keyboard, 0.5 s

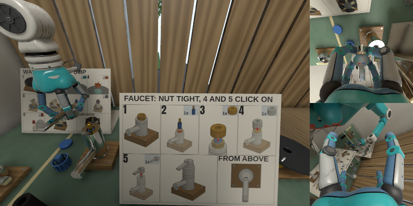R 178 -166 108, -90 43 7, -1 -18 98, 126, tips 0 -73 123, 72 0 123, 0 72 123, -72 0 123. L -251 190 265, 0 100 0, 77 0 63, 33, tips 0 23 122, 23 0 122, 0 -24 123, -24 0 123. Base. Camera 394, 0 52 85, 100 0 0

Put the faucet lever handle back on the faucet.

L> d41 f9 s11 q4 x15 index 0 0 1 ring 0 -1 1
